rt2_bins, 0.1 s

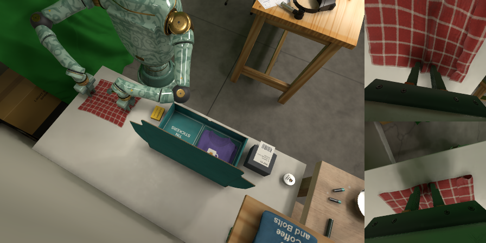R 467 -151 793, 0 -1 -100, -100 1 0, 27. L 436 100 793, 0 0 -100, -100 0 0, 27. Base. Camera 792 599 1864, -36 -17 -92, -46 89 2

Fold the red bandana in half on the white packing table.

0 128 129 128 128 128 128 201 128 128 128 128 128 128 201 128 128 128
